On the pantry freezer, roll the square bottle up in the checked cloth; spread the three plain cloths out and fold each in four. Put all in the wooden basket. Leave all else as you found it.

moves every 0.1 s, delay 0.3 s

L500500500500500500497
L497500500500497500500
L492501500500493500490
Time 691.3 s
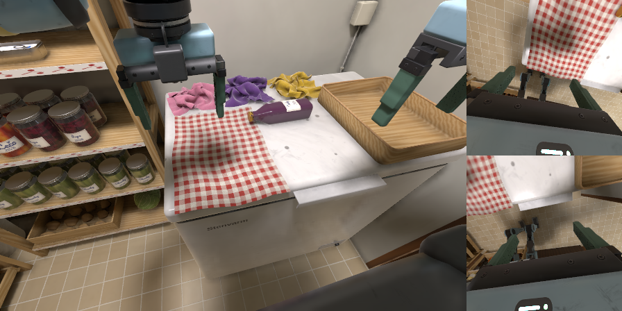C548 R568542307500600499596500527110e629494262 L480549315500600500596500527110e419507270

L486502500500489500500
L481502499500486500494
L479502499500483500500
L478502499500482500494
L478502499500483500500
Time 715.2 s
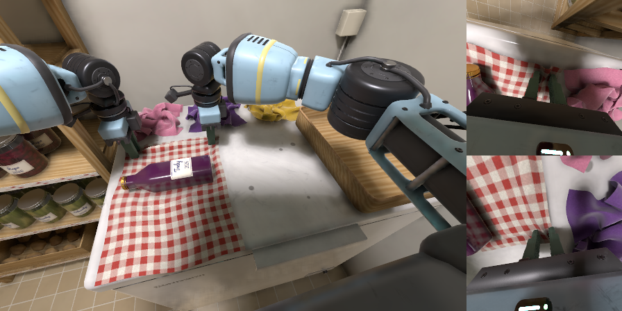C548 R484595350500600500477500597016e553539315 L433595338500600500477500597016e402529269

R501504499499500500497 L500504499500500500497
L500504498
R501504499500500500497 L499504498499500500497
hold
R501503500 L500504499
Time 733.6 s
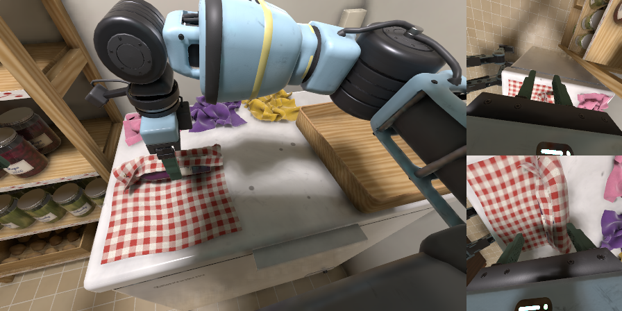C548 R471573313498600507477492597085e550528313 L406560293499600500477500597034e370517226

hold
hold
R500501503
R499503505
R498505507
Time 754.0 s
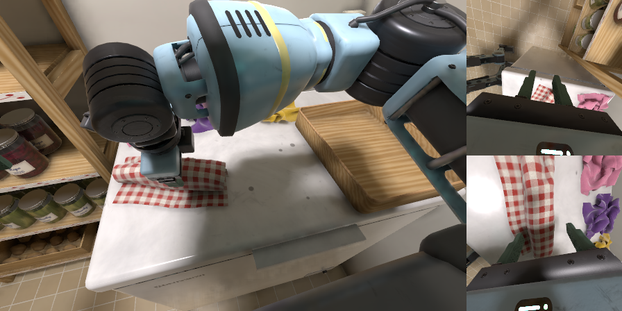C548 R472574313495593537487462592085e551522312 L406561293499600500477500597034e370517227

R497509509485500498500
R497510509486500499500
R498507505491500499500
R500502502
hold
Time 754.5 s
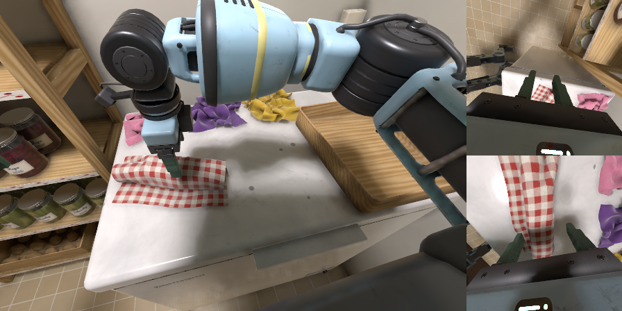C548 R471576317499600508486492599085e549527313 L406560293499600500477500597034e370516226

hold
hold
R499501498500503500500
R499503495500506500500
R498505493500510500500
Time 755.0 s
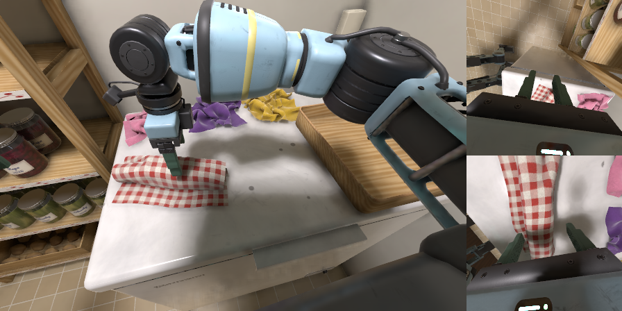C548 R471578318500600500486500599085e548529313 L406561293499600500477500597034e370516226

R498507494500512500500
R499510496500509500500
R500513499500504500500
R500513500
R500512500
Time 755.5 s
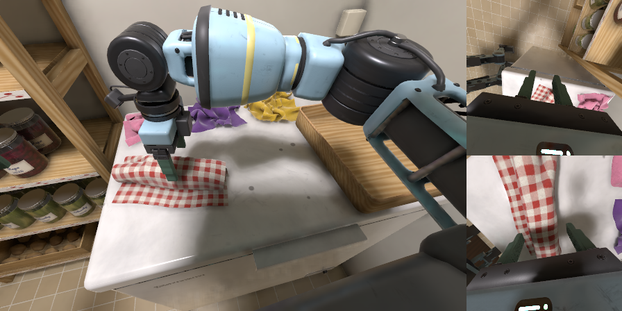C548 R470580316500600500500500600085e548530313 L406561293499600500477500597034e370516226

R500509500
R500506500e501501500
R500503500e501499500
Re501499500
hold
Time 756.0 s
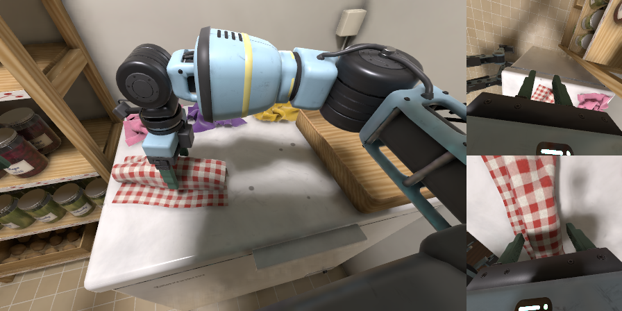C548 R470586316500600500504500600085e548534313 L406561293499600500477500597034e370516226

hold
R500500500500501500460
R500500500500501500460
R500500500499501500460
R500500500499500500460
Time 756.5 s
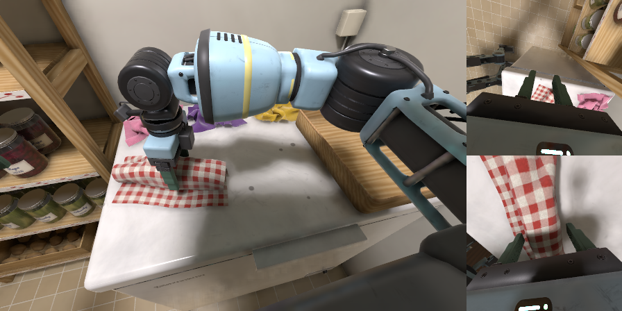C548 R470587316500600500504500600085e548533313 L406561293499600500477500597034e370516226

R500500500500500500490
R500500500501500500490
R500500500500500500490
hold
hold
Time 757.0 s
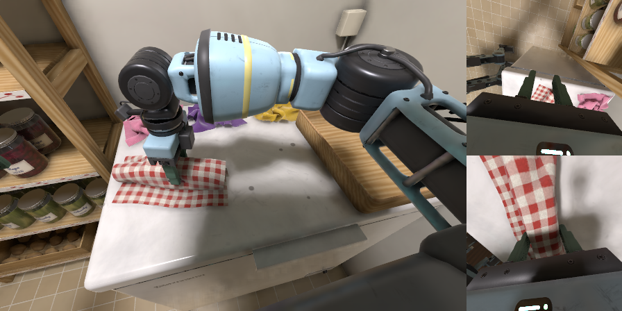C548 R470587316500600500505500600057e548534313 L406561293499600500477500597034e370516226

R500499501504499500500
R500499501508499500500
R500498502512498500500
R500497502514498499500
R499497502515498499500
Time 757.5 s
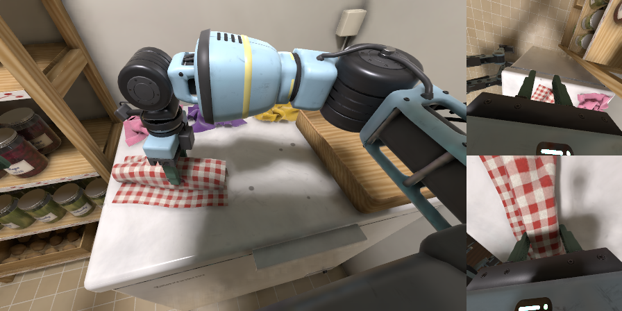C548 R470587316500600502504498600057e548533313 L406561293499600500477500597034e370516226

R499496502516498500500
R500497501516498500500
R500497501516497500500e496487497
R500497501516497500500
R500498501516498500500
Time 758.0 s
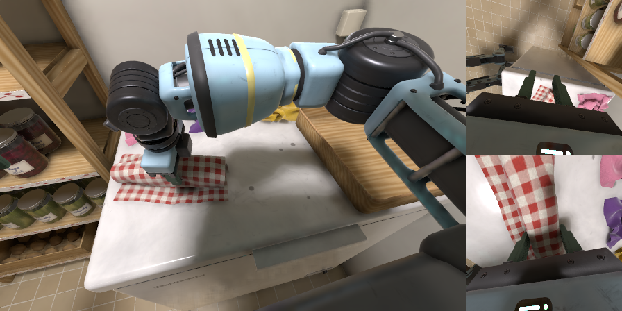C548 R470586317500597524501476597057e547529313 L406561293499600500477500597034e370516226

R500498501516498500500
R500498501516498501500
R501499501516498501500
R501499501516498501500
R500499501516498501500e489493495
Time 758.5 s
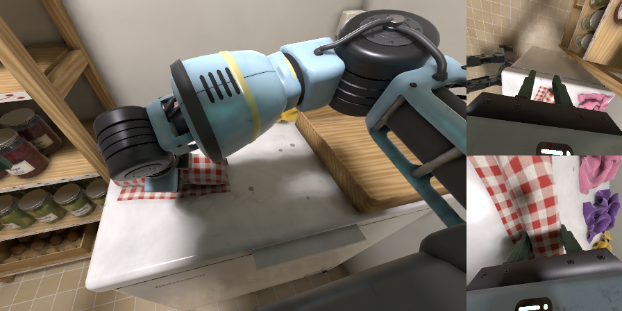C548 R470587318497584555496445584057e544524311 L406562293499600500477500597034e370517226

R500499501516497501500
R501499501515498501500
R501499501515498501500
R501500500514498501500
R501500500512499501500
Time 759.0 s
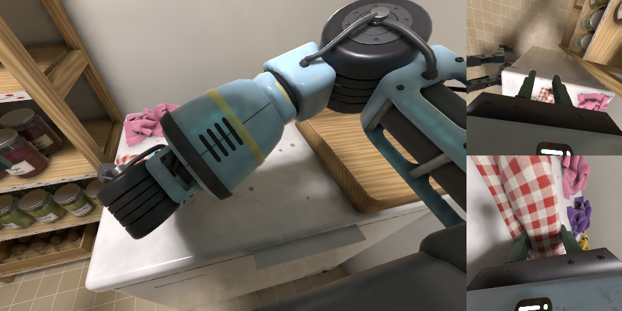C548 R470587319492564577494423563057e539522309 L406561293499600500477500597034e370517226

R501499500507499501500
hold
hold
hold
hold
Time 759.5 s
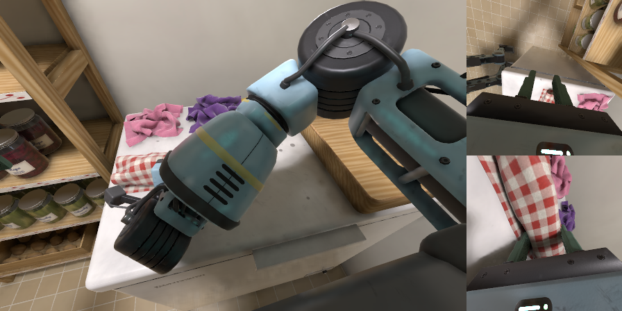C548 R471587319488546588494411545057e534523307 L406561293499600500477500597034e370517226

R500500500501500500510
R500500500501500500507
hold
hold
hold
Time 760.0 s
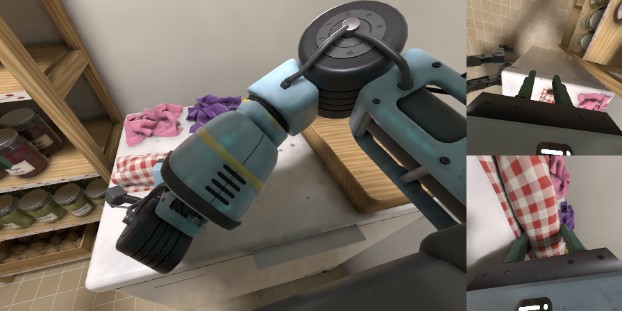C548 R471587319488545589494411545067e534523307 L406561293499600500477500597034e370517227

R500501499
R500501496
R501500493
R501500491
R501500489
R502501487
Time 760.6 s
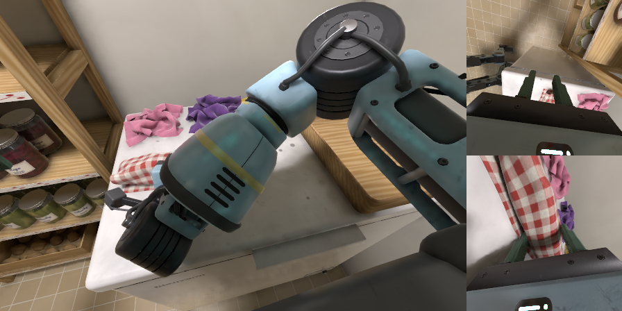C548 R471587318488545589494411544064e533523307 L406561293499600500477500597034e370517227

R502501487500501500503e495499498
R502499486e494497497
R501496485498500500510e493490494
R501491487493500499500e499480494
R501488489487500498507e509476497
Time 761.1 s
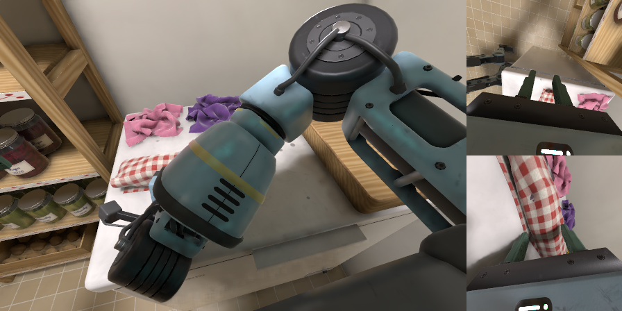C548 R472586312488545589495410544066e530523306 L406561293499600500477500597034e370516226

R501485493484500498500e517480501
R501485496484500498500e521488505
R500487499484500499500e523493507
R500490501484499499500
R501492503485499499500
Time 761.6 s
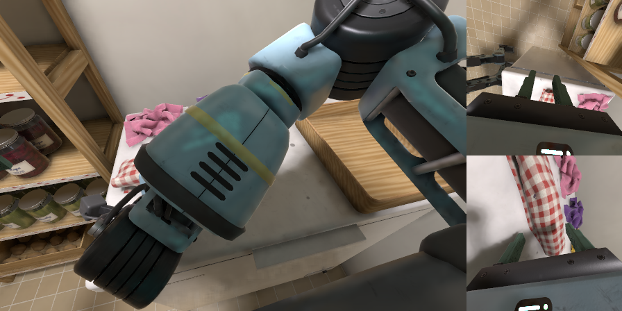C548 R472581306490561578492421561082e533515304 L406561293499600500477500597034e370517227

R501493505485500498500
R500493507484500498500
R500493508484500498503
R500495508484500498500
R500498508485500498500
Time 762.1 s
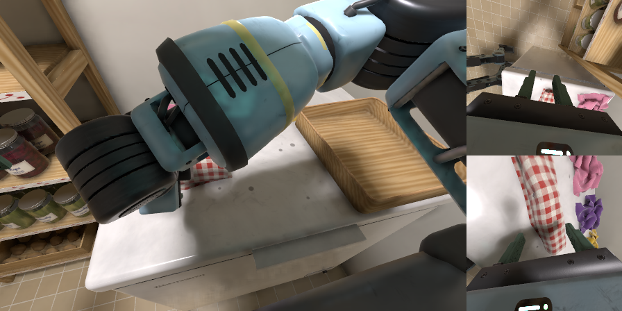C548 R473576307493582556489443581082e544513308 L406561293499600500477500597034e370517226

R499501508485500499500
R497502508484500499500
R497504508484500498500e500511503
R497506509485500498500e497510502
R497509509485500498500
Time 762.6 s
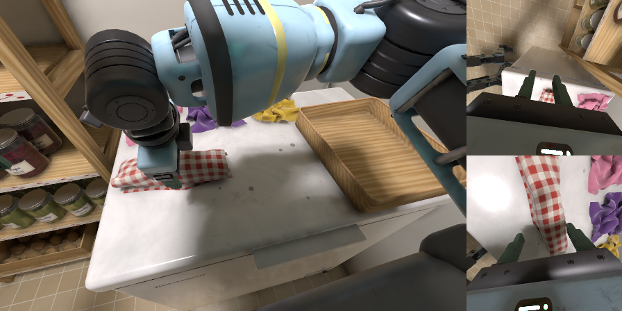C548 R472575311496596529488471595085e550518311 L406561293499600500477500597034e370517227

R498511509485500499500
R499507506491500499500
hold
hold
hold
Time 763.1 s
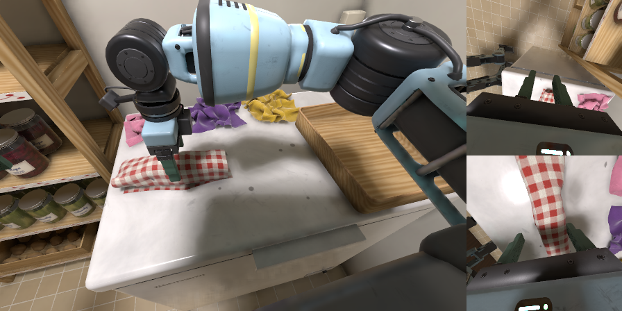C548 R471579316500600501487499599085e549526313 L406561293499600500477500597034e370517226

hold
hold
hold
R499502504
R498505508500500500503
R498510508
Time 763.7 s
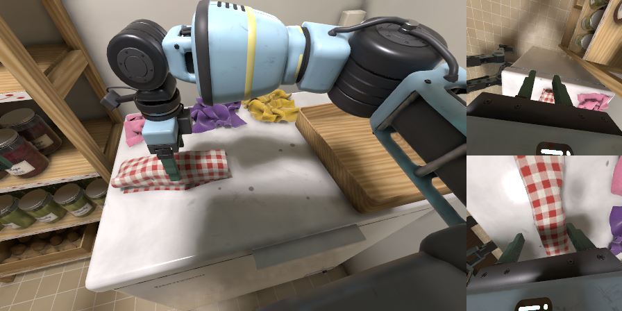C548 R471579316500600500487500599085e548526313 L406561293499600500477500597034e370517226

R499515506
R499518503
R500519501
R500518501
R500516500
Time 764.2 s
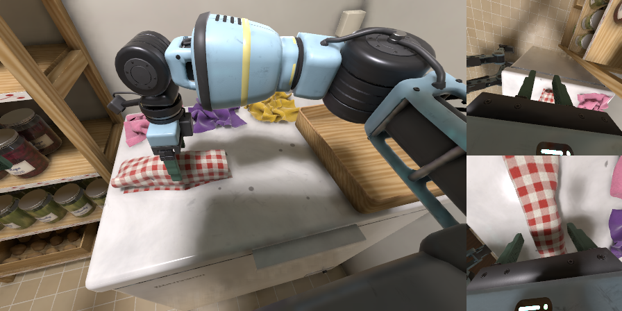C548 R470584319500600500487500599088e547529313 L406561293499600500477500597034e370517227

R500512500e501502500
R500508500
R500504500
hold
hold
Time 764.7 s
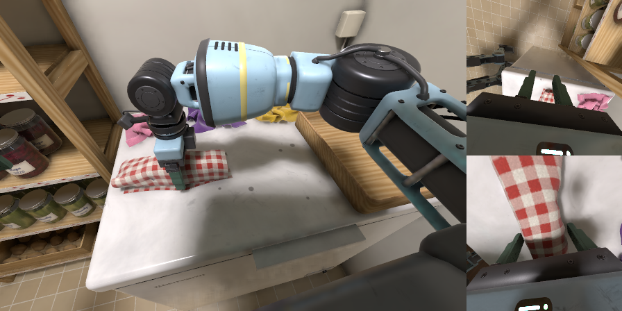C548 R470593320500600500487500599088e547534313 L406562293499600500477500597034e370517227

R500499500499500500460
R500499500499501500460
R500500500500501500460
R500500500500500500460
R500500500500500500490
R500500500500500500490
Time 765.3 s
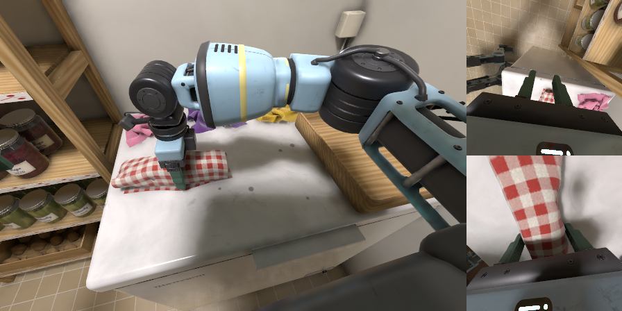C548 R470593320500600500488500599072e547534313 L406562293499600500477500597034e370517227

R500500500500500500490
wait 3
R501492500
R502484500
R504474500
R507467500
R512468501500504500500
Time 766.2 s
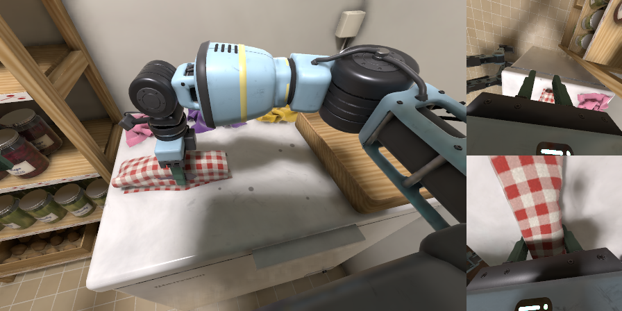C548 R470593319500600500488500599058e547534313 L406562293499600500477500597034e370517227

R515473502500508500500
R520478502500510500500e520488501
R526481503500511500500e524488501
R529483503500511500500e528488500
R530486503499510500500e528493500
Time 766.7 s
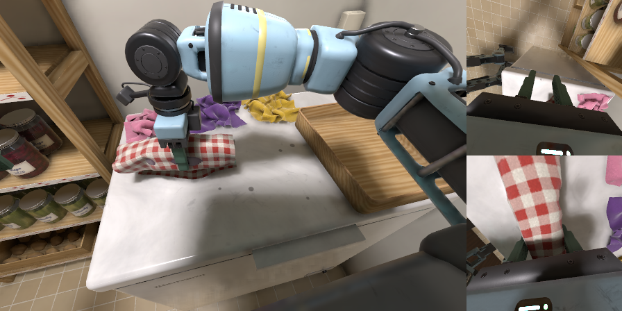C548 R475579320500600500494500600058e552527314 L406562293499600500477500597034e370517227

R530486504500510500500e529494499
R531489504500509500500e530495498
R531492503500509500500e531497497
R531493503500510500500e529497496
R529495503500511499500e528497495
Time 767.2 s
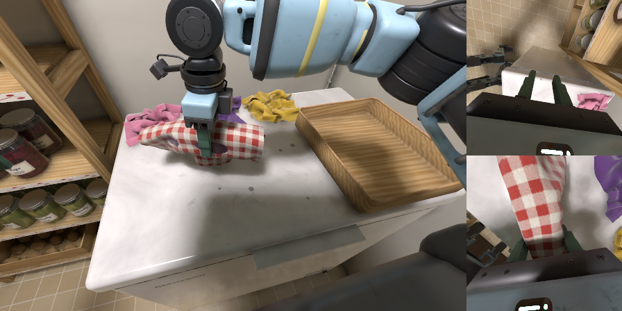C548 R490570322500600500514500599058e568522314 L406561293499600500477500597034e370517226

R527496503499513500500e524498495
R528498503499514500500e526500494
R531498503500514500500e527501493
R533497503500513499500e529500491
R532497503500512500500e528500490
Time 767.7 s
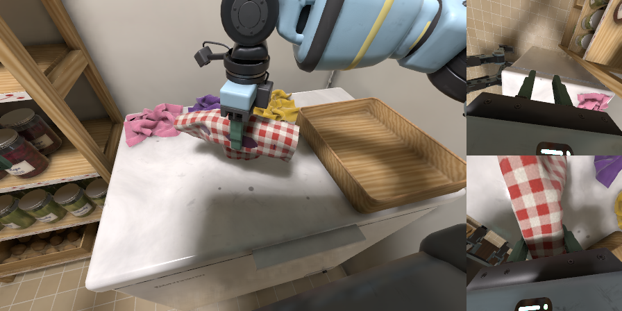C548 R507568324500600500534500594058e583521312 L406561293499600500477500597034e370517226

R532498503500511500500e528502489
R532497504500511500500e527501488
R533498503500511499500
R533498503500511499500
R532498503500512500500
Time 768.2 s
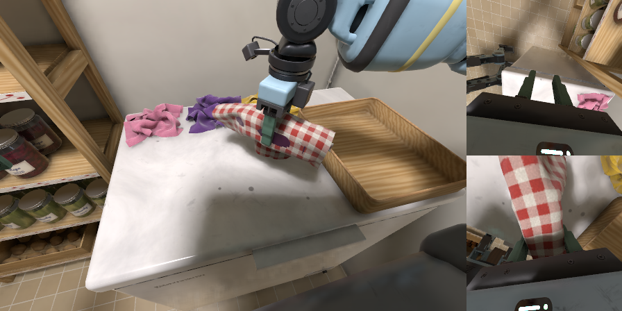C548 R524567326499600500556500583058e599522307 L406561293499600500477500597034e370517226

R532497503500512500500
R532498503500511500500
R533498503500511500500
R532498503500512500500e521503483
R532497504500513500500e519501483
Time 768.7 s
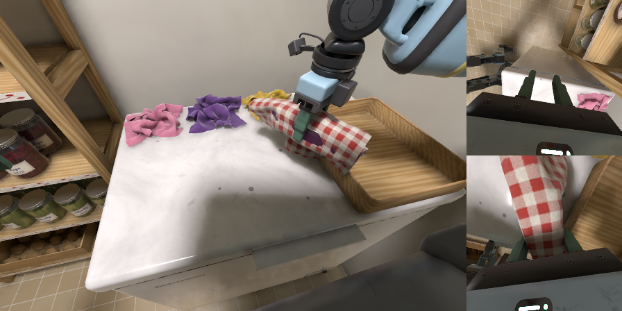C548 R540567328500600500571500570058e613524299 L406562293499600500477500597034e370517226

R531497504500514499500
R529498503500514499500
R527499504500512500500
R527498504500510500500
R529499504500508500500
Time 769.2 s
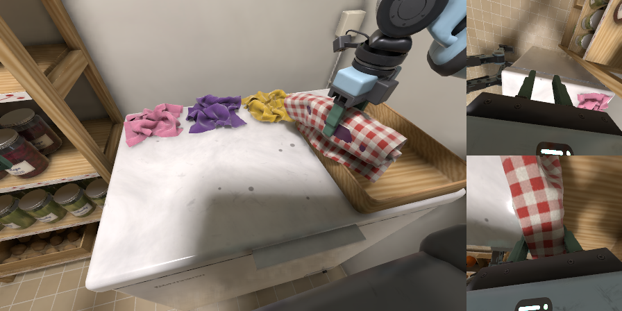C548 R560567330500600500587500550058e625527290 L406561293499600500477500597034e370517226

R530500505500505500500
R531501506500504500500
R531502505500504500500
R529504504500504499500
R526504504500504499500
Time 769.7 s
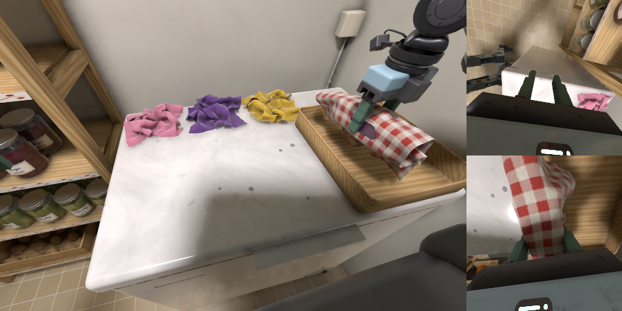C548 R575567333500600500594500534058e632530283 L406562293499600500477500597034e370517226

R519504504500504500500
R512504503501504500500
R505502501
R501500500500501500500
R500498500
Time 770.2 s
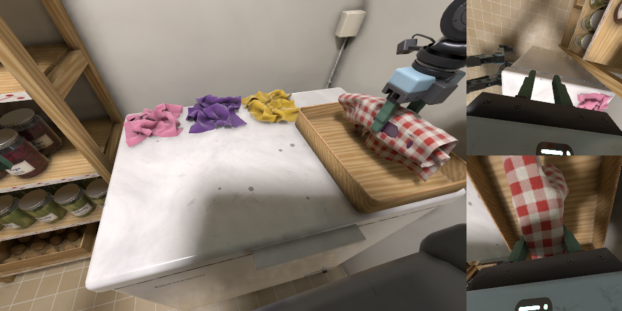C548 R589570336500600499596500527058e637534277 L406562293499600500477500597034e370517226

hold
hold
hold
hold
R499497499
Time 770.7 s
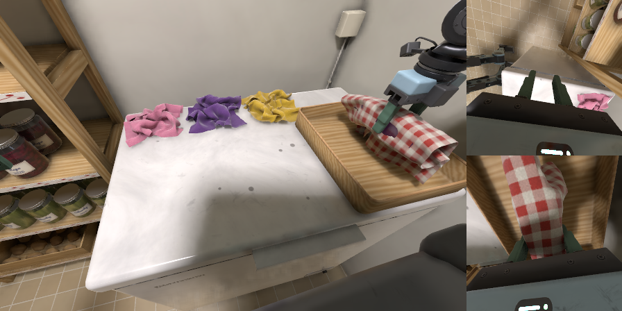C548 R592571336500600500597500524058e637534276 L406562293499600500477500597034e370517226

hold
hold
hold
hold
hold
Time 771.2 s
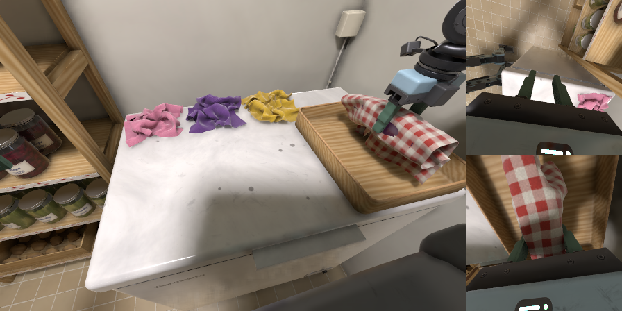C548 R591571336500600500597500524058e637534276 L406562293499600500477500597034e370517226

hold
R501502500
R502506501
R504510501
R505512501
R507512502501500500500
R508511502
R509511502
R511510502
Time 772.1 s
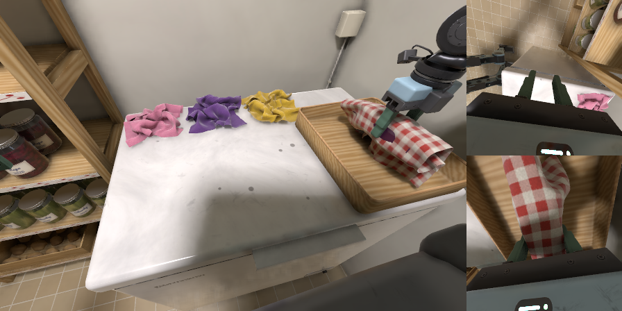C548 R593576337500600499597500524058e638535275 L406562293499600500477500597034e370517226

R512509503
R512508503
R512508502
R513506502
R514505503
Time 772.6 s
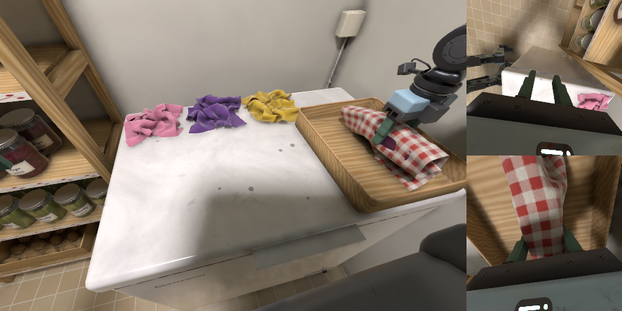C548 R598583338500600500597500524058e639537272 L406562293499600500477500597034e370517226

R515504503
R515504503
R514503504
R513502503
R512501502
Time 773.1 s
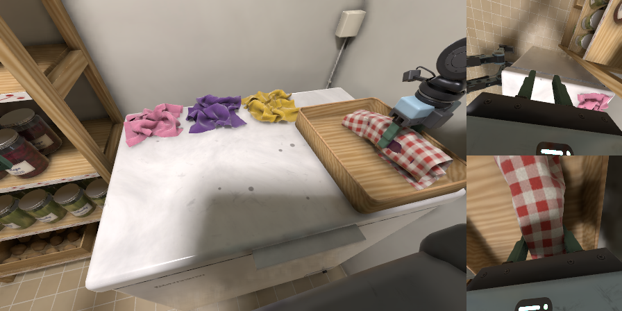C548 R606587340500600500597500524058e641539270 L406562293499600500477500597034e370517226

R510499502
R507499502
hold
R501498500
hold
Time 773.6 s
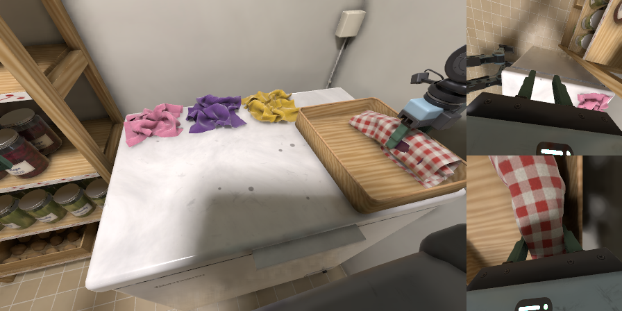C548 R612589341499600500597501524058e641539269 L406562293499600500477500597034e370517226

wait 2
R499499500
R499500500
R500501499
R500502499
R500502500500501499500
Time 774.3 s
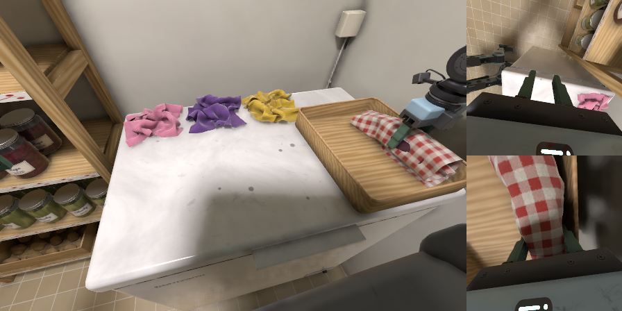C548 R614590342499600500597500524058e641539269 L406562293499600500477500597034e370517226

R500502500
R500502500
R500502500
R500502500
R500498500
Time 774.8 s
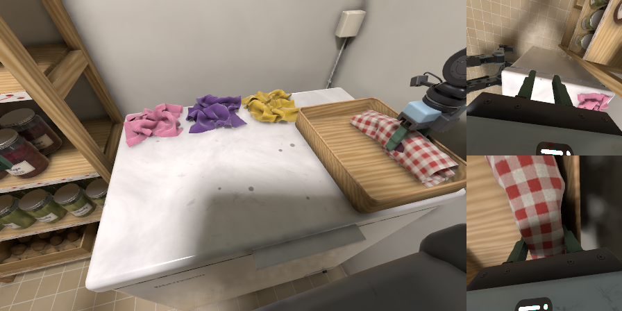C548 R614591342500600500597500523058e641539269 L406562293499600500477500597034e370517226

hold
hold
hold
hold
hold
hold
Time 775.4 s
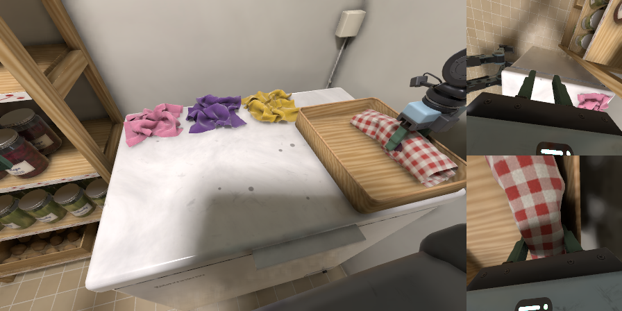C548 R614592342500600500597500523058e641540269 L406562293499600500477500597034e370517226

hold
hold
hold
hold
R500500500500500500512
hold
R500500499
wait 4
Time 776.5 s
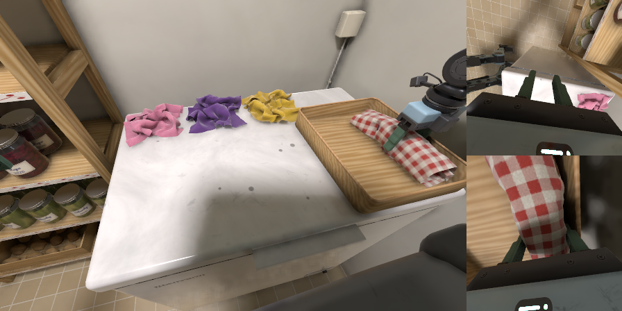C548 R614591342500600500597500523070e641540269 L406562293499600500477500597034e370517227

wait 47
R500501500
hold
hold
hold
R501494500
R501487500
R500480501
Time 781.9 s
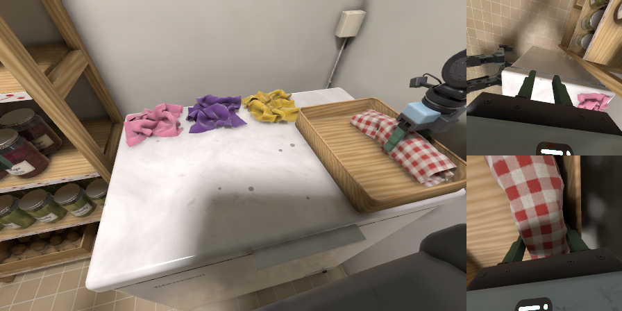C548 R614592342500600500597500523070e641540269 L406562293499600500477500597034e370517227

R499476501
R499474500
R499474500
R498476501
R498479501
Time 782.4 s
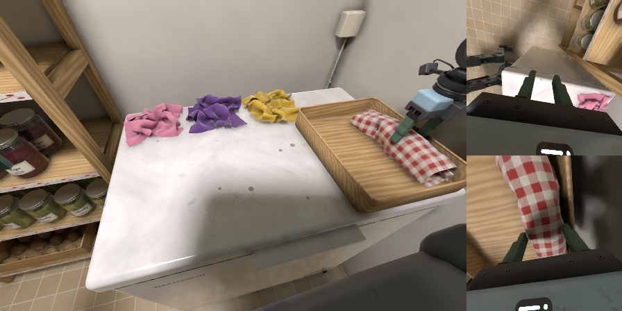C548 R614582342500600500597500523070e641539270 L406562293499600500477500597034e370517227

R498484501
R498489501
R499495500
hold
R501500500
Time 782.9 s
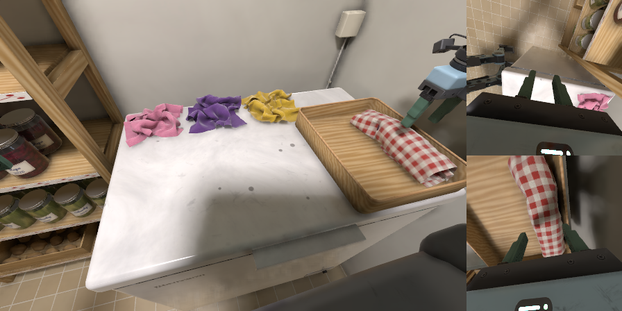C548 R613571343501600500597499523070e640537272 L406562293499600500477500597034e370517227

hold
hold
hold
R492498500500495500500 L502500501
R482496501500491500493 L504500502500501500500
R473494502500487500500 L506501504500502500500
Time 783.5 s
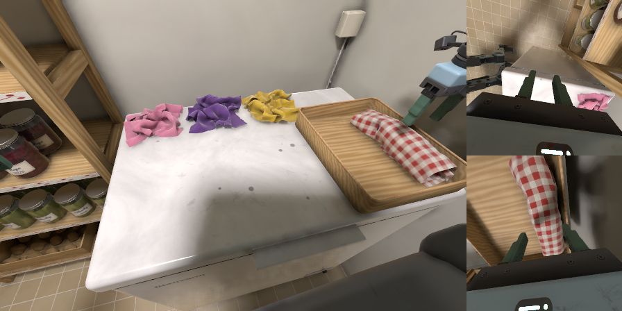C548 R613570343501600500597499523070e640536272 L406562293499600500477500597034e370517227

R467493502500483500495 L507501506500502500500
R464493502500482500500e489492515 L508501507500502500500
R463494502500482501495 L509501508500502500500
R462494502500482501500 L509502509500502500500
R461496502500482500496 L510502510500502499500
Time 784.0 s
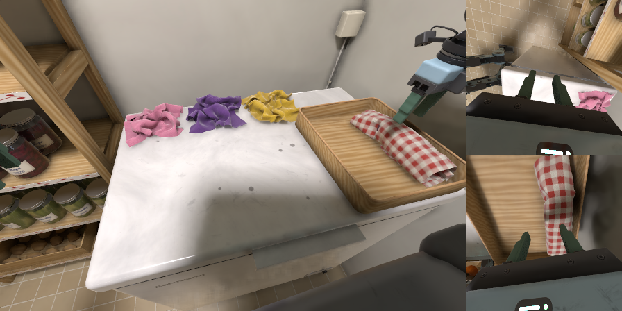C548 R602568343501600500591499542059e637535277 L409562295499600500479500598034e371516229

R461497503500482500500 L510502511500502499500
R461497503500482500495 L510503512500502500500
R461497503500482500500 L511503512501502500500
R460498503500482501495e479493520 L511502513501502500497
R459499503500482501500e478492519 L511502513500502500500
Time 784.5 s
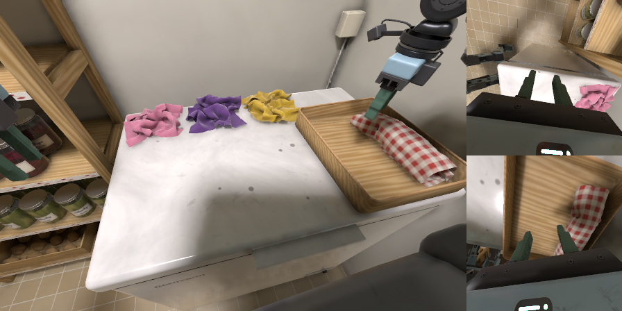C548 R581565344500600500571500570050e629532287 L414563300500600499483501599034e374516235

R458499504500482500500e475493520 L512503513500502500500
R458500504500482500500e473495520 L512504514500502500500
R458501504500482501497 L512504515500502500500
R458503504500482501500 L513504516500503500500
R458503505500482500500 L514504518e514497516
